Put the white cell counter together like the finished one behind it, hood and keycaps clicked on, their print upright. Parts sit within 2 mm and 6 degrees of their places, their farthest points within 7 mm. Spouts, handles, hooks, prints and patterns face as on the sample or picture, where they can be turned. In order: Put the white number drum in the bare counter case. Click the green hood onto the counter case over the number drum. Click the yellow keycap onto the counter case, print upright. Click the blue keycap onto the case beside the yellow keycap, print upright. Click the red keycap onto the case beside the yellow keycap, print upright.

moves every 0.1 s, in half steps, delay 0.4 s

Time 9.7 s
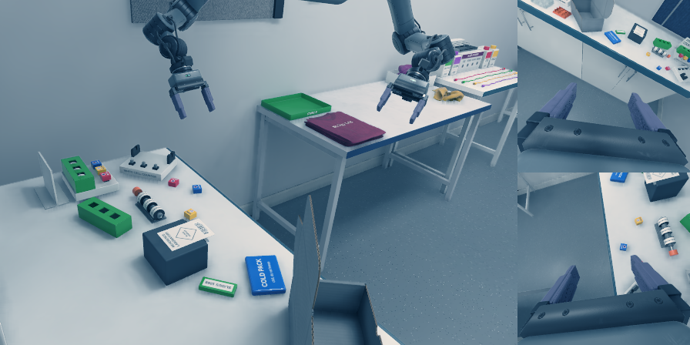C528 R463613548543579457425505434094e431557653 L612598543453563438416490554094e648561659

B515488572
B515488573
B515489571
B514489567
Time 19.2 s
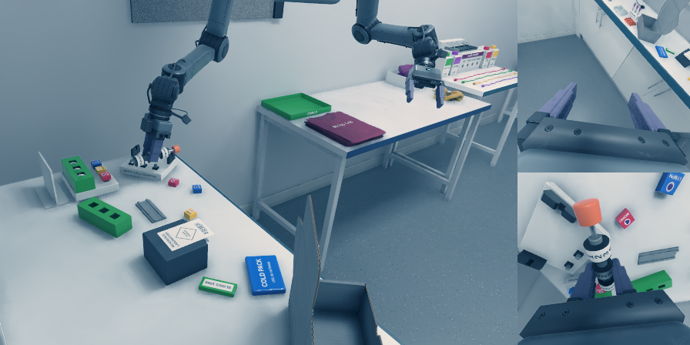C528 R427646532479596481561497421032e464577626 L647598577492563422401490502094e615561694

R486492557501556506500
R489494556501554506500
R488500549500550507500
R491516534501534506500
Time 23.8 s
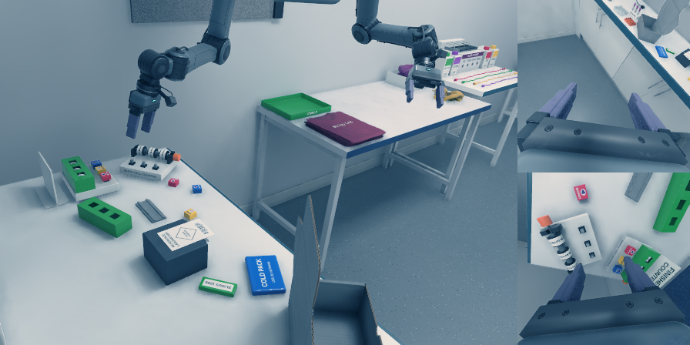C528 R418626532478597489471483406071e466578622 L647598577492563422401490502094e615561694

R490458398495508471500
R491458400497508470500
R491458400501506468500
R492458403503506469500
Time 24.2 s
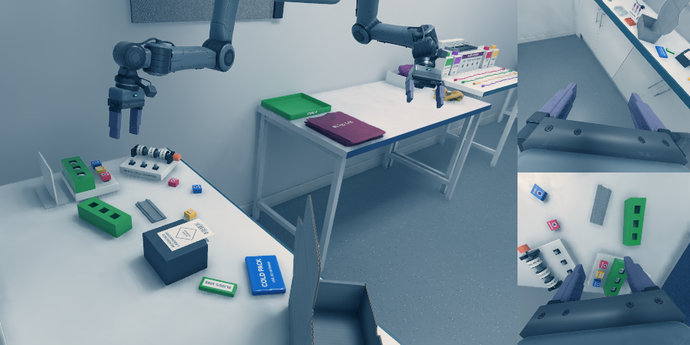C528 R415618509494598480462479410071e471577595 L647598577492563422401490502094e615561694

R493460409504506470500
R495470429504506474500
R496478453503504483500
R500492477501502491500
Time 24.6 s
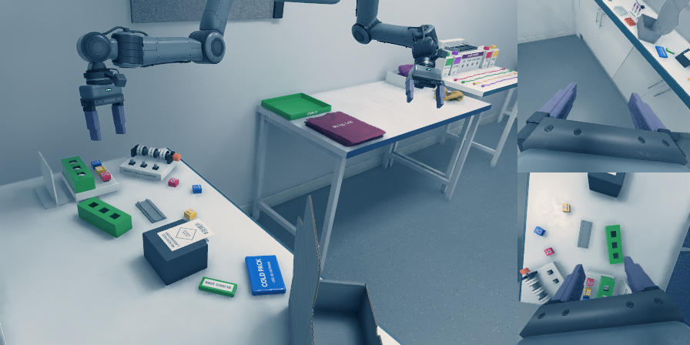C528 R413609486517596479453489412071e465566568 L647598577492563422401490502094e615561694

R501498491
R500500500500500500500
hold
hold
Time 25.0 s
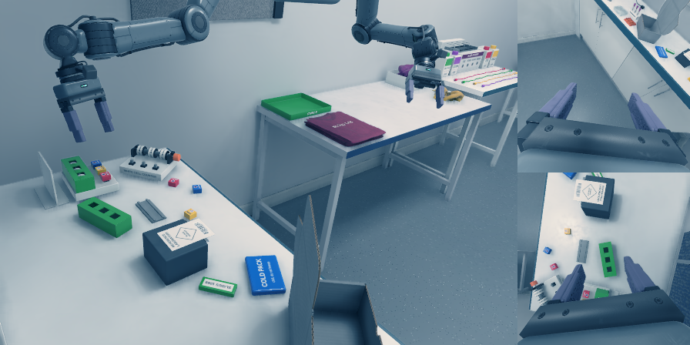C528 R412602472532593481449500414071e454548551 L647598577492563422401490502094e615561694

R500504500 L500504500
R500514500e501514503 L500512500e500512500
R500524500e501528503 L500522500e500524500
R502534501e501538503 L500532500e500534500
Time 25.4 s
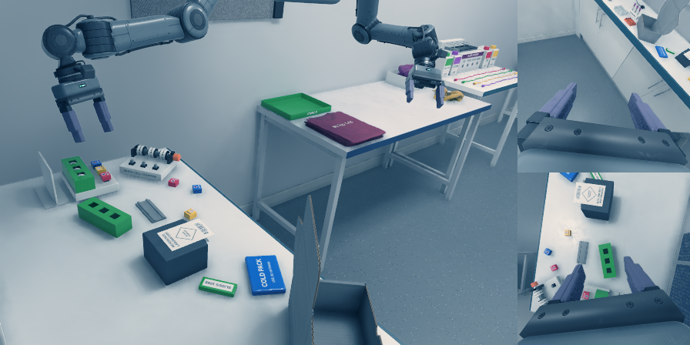C528 R412602472533592480449500414071e453546550 L647598577492563422401490502094e615561694

R500542500e500538500 L500542500e498538499
R500548500e498538499 L500550500e497542501
R500546500e498540499 L500546500e497542501
R500542500e499542502 L500540500e500540500
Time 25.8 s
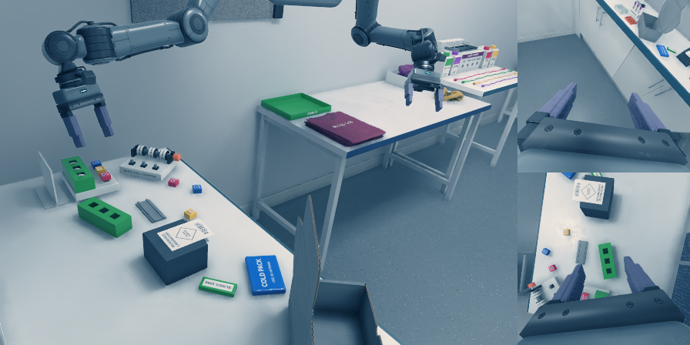C528 R412605472533593480449500414071e453549550 L647601577492563422401490502094e615564694

R500540500e499540502 L500538500e500540500
R500540500e500538500 L500540500e500540500
R500538500e500538500 L500538500e500540500
R500538500e500538500 L500538500e500538500
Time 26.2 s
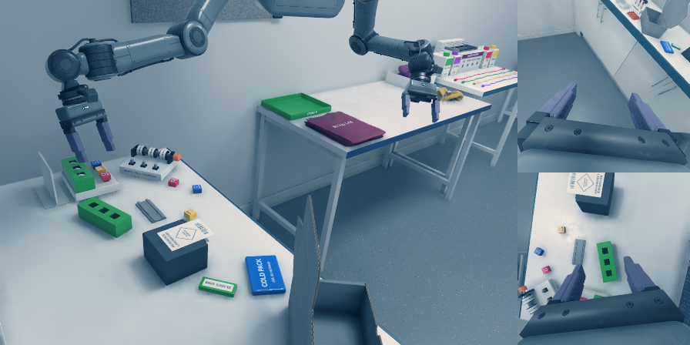C528 R412616472533592480449500414071e453558550 L647612577492563422401490502094e615573694

R500538500e500538500 L500538500e502538501
R500538500e500540500 L500538500e502538501
R500538500e500540500 L500540500e500540500
R500540500e500540500 L500540500e500540500
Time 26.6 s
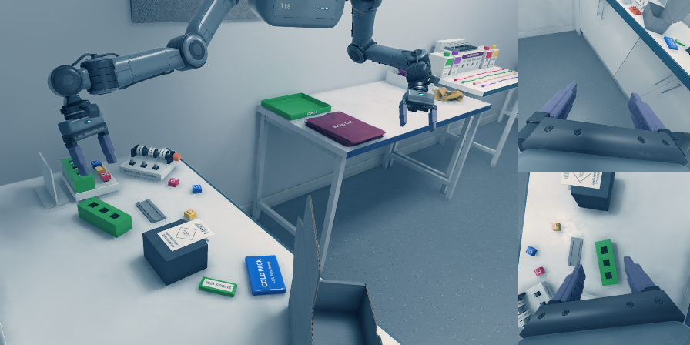C528 R412625472532593480449500414071e453567550 L647621577492563422401490502094e615582694

R500538500e500540500 L500538500e500540500
R500538500e500540500 L500538500e500540500
R500538500e500540500 L500538500e500540500
R500540500e500540500 L500540500e500540500
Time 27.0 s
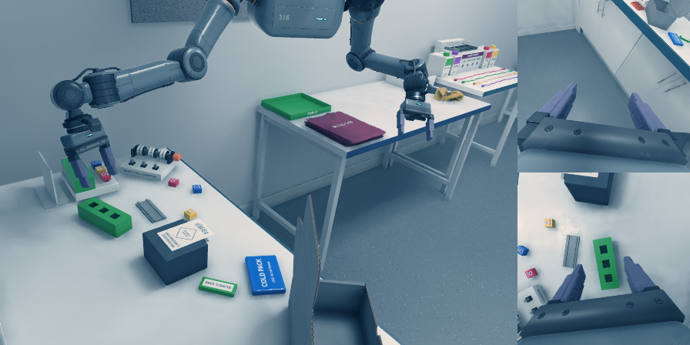C528 R412634472532593480449500414071e453575550 L647630577492563422401490502094e615590694

R500538500e500540500 L500538500e500540500
R500534500e500540500 L500532500e503538502
R500522500e500536500 L500522500e505532503
R500510500e500520500 L500512500e503518502
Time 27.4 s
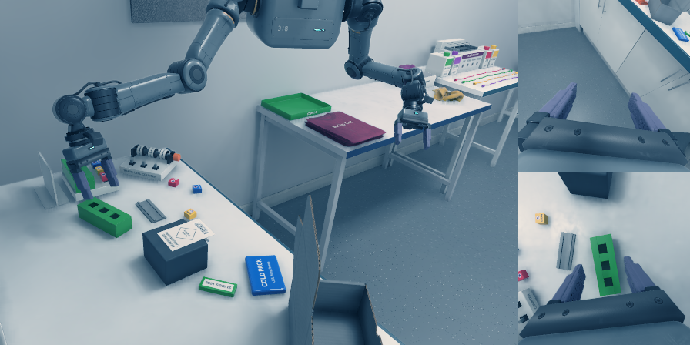C528 R412642472533593480449500414071e453584550 L647638577492563422401490502094e615599694

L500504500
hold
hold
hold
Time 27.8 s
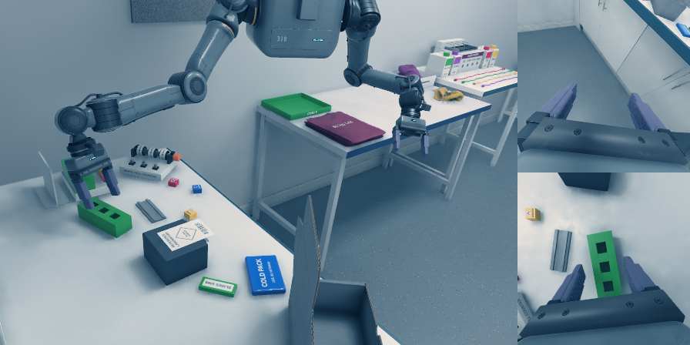C528 R412649472533593480449500414071e453593550 L647645577492563422401490502094e615608694

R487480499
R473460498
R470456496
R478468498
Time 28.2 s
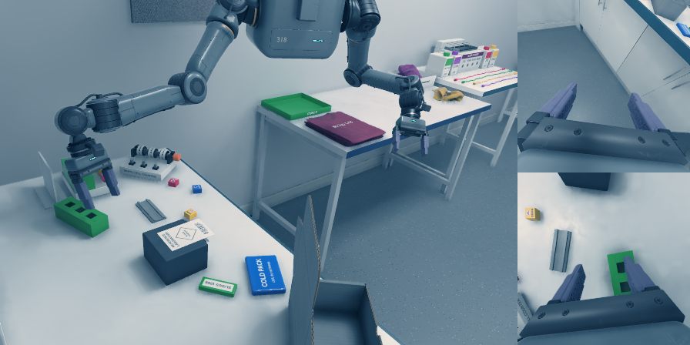C528 R412649472533593480449500414071e453593550 L647645577492563422401490502094e616608694

R490486501
hold
hold
hold
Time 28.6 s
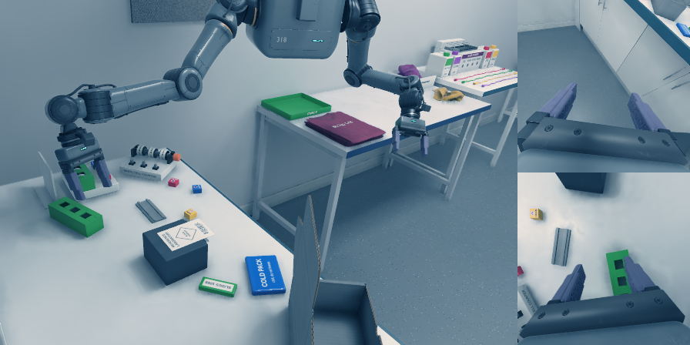C528 R407642471532593480449500414071e450590549 L647645576492563422401490502094e615608694

R501510498e498508499 L500510500e498510499
R500526500e498524499 L500526500e498526499
R500538500e498536499 L500538500e500538500
R500538500e498540499 L500538500e502540501
R500526500e500530500 L500528500e502530501
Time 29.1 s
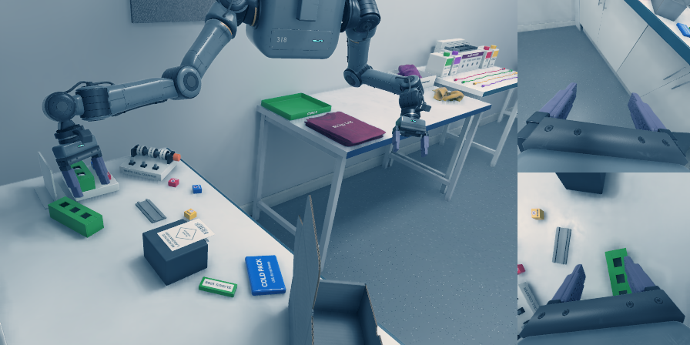C528 R406640471532593480449500414071e449589549 L647645577492563422401490502094e615608694

R500510500e500512500
Re500500500
hold
hold
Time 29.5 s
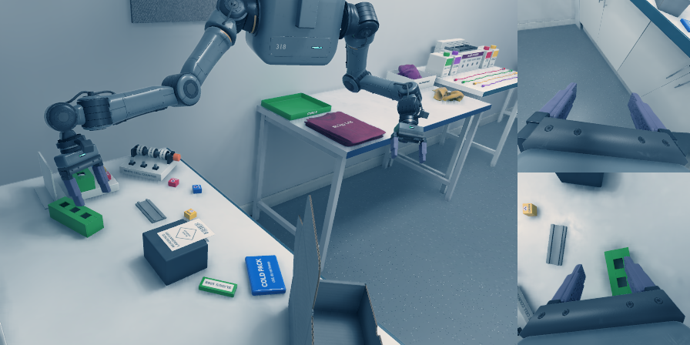C528 R406646471533593480449500414071e449596548 L647651577492563422401490502094e615615694

hold
R488480500505498508500
R476456497510498518500
R464436494513500525500
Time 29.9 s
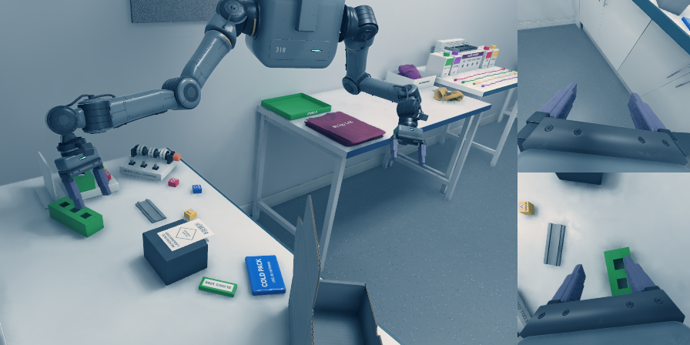C528 R406649471533593480449500414071e449597548 L647653577492563422401490502094e615617694

R460426496515500528500
R459426498517498529500
R463434499516498527500
R472450499512500519500
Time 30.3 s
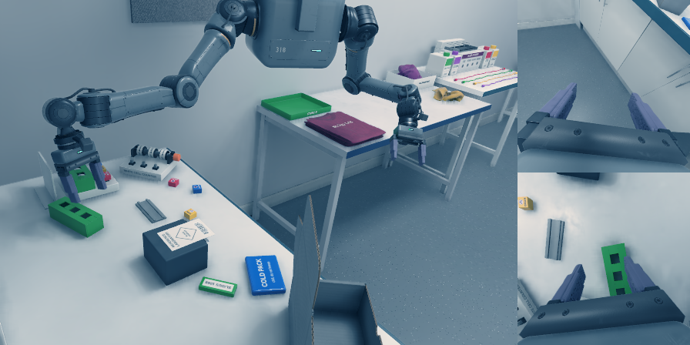C528 R402642471524596485449500414071e447596548 L647653577492563422401490502094e615617694

R482468498507500511500
R493486500
hold
hold
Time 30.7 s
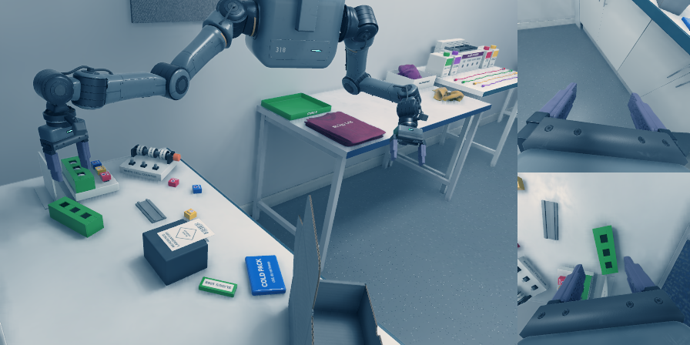C528 R394627470504600498450500413071e441588546 L647653576492563422401490502094e615617694

hold
hold
R500504500 L500504500
R500516500e501520503 L500514500e500516500
R500530500e499536502 L500530500e500532500
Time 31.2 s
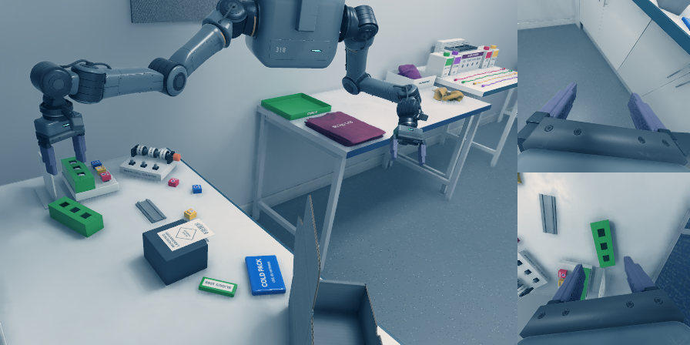C528 R392624470501600500450500413071e439585546 L647653577492563422401490502094e615617694

R500544500e500542500 L499542502e500542500
R500550500499500502500e502544501 L500552500e497544501
R500548500e502544501 L500550500e498542499
R500544500e500542500 L500544500e498542499
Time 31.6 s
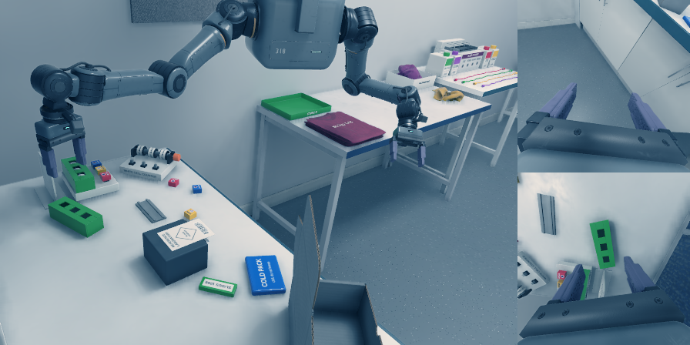C528 R392625470501600500450500413071e439586546 L647655576492563422401490502094e615618694

R500542500e500542500 L500542500e498542499
R500538500e500540500 L500538500e500540500
R500538500e500538500 L500538500e502538501
R500540500e498538499 L500540500e502540501
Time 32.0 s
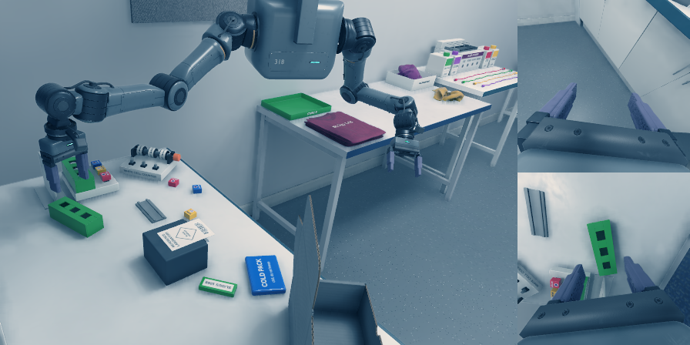C528 R392637470500600500450500413071e439596546 L647667577492563422401490502094e615627694

R500536500e497540501 L500536500e502540501
R500522500e497534501 L500522500e504536500
R500508500e498516499 L500508500e504518500
Re498502499
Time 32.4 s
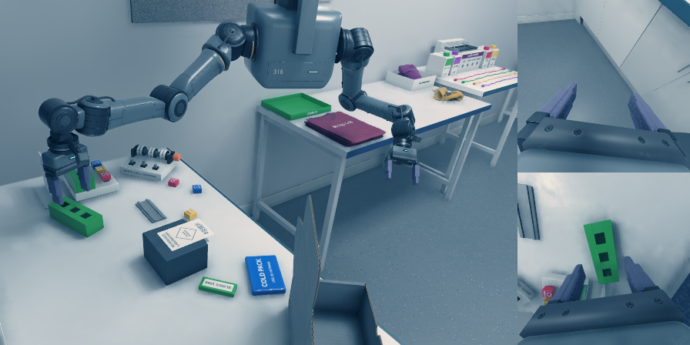C528 R392645470500600500450500413071e439605546 L647675577492563422401490502094e615636694

hold
hold
hold
R500522500
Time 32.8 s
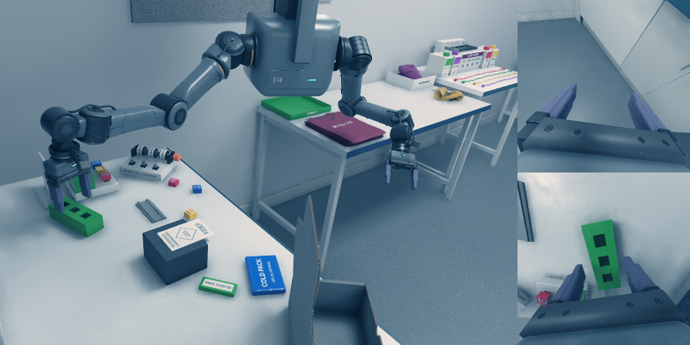C528 R392650470500600500450500413071e439612546 L647680577492563422401490502094e615643694

R501538498
R500540500
R500534500
R498526499
R500520500
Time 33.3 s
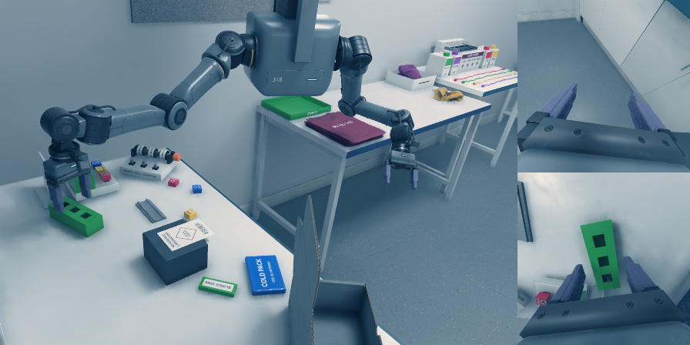C528 R392652470500600500450500413071e439612546 L647680577492563422401490502094e615643694

hold
hold
R500500500502500501460
R500500500502500501460
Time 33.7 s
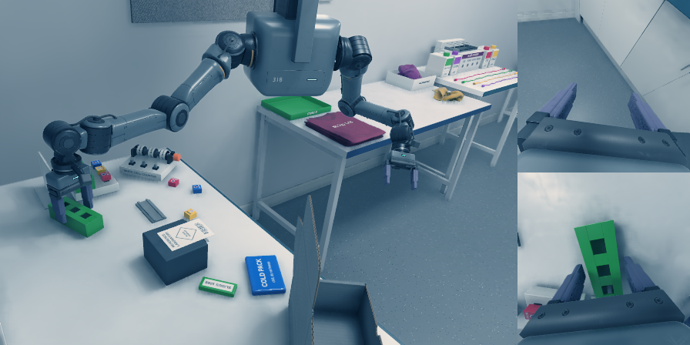C528 R392660470500600500450500413071e440613546 L647680577492563422401490502094e615643694

R500500500500500500460
hold
hold
R500500500500500500460
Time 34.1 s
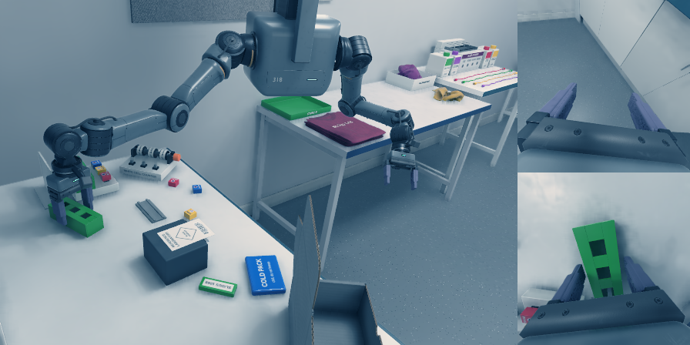C528 R392661470500600500450500413071e440613546 L647680577492563422401490502094e615643694

R500500500500500500490
R500500500500500500490
R500500500500500500490
hold
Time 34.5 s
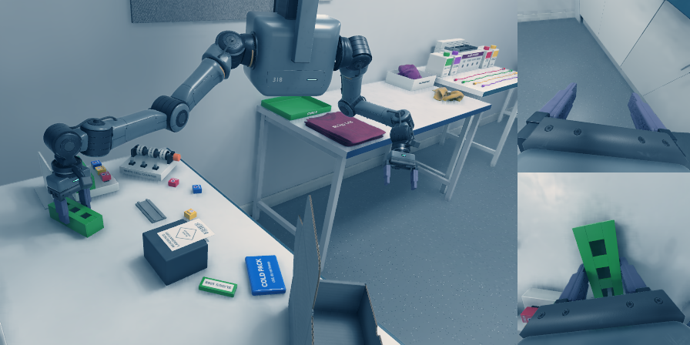C528 R392661470500600500450500413053e440613546 L647680577492563422401490502094e615643694

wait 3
R500498500 L500498500
R500492500e498496503 L500492500e500492500
R500484500e498486503 L500484500e498482499
R498474499e499474502 L500476500e498474499
R499466497e500466500 L498468499e500466500
R500458500e500462500 L500460500e502460501
R500452500e500458500 L500454500e502458501
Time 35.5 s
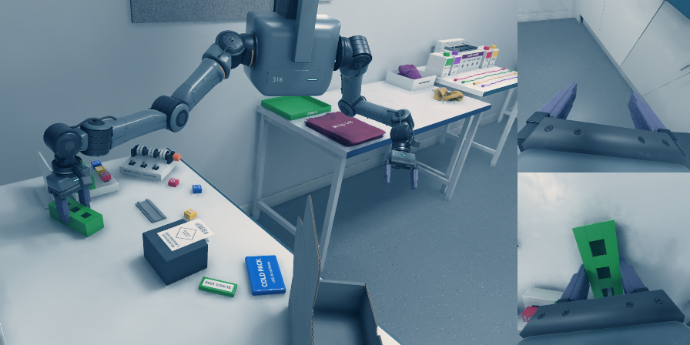C528 R393660470500600500450500413052e440613546 L647679577492563422401490502094e615643694

R500450500e498458499 L500450500e504458500
R500454500e500460500 L500456500e502460501
R500460500e500460500 L500462500e500460500
R500460500e500458500 L500460500e500458500
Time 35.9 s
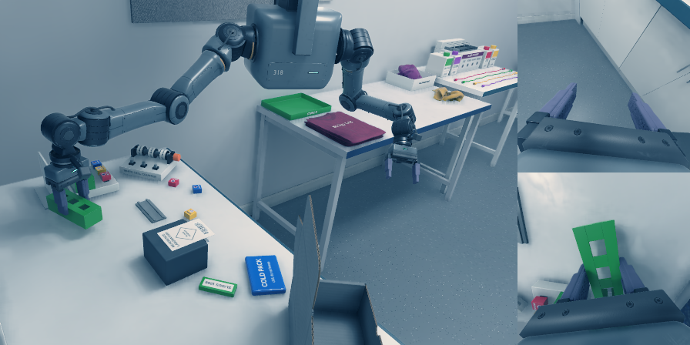C528 R392653470500600500450500413052e440606547 L647672577492563422401490502094e616635694

R500458500e500458500 L500458500e500458500
R500456500e500458500 L498458499e500458500
R500460500e500458500 L498460499e500460500
R500460500e500458500 L500460500e500460500
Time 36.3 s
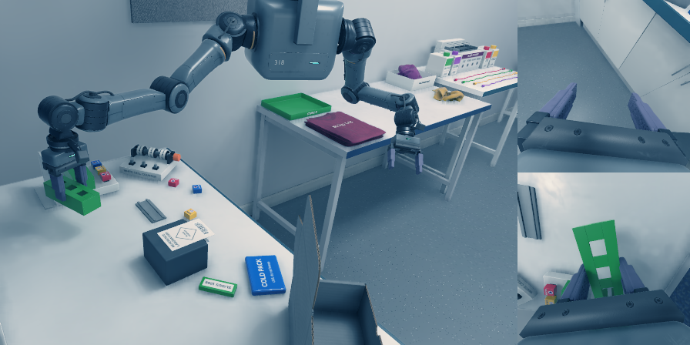C528 R393642470500600500450500413052e440597546 L647662577492563422401490502094e616626695

R500460500e500460500 L500460500e500460500
R500458500e500460500 L500458500e500460500
R500460500e500460500 L500460500e500460500
R500462500e500460500 L500462500e498460499
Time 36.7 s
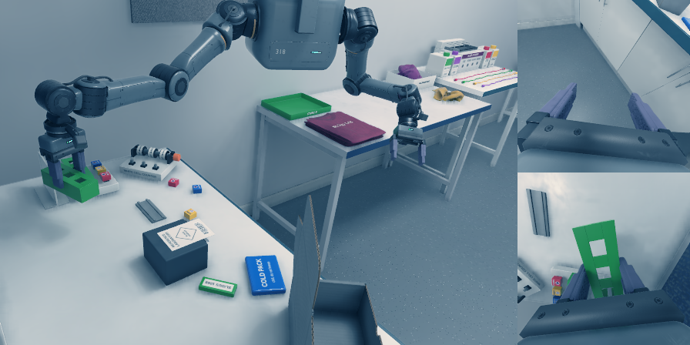C528 R393633470500600500450500413052e440588546 L647652577492563422401490502094e616617695

R500460500e500460500 L500462500e500460500
R498460499e500460500 L500462500e500460500
R498458499e500460500 L500460500e500460500
R500460500e500460500 L500462500e498460499
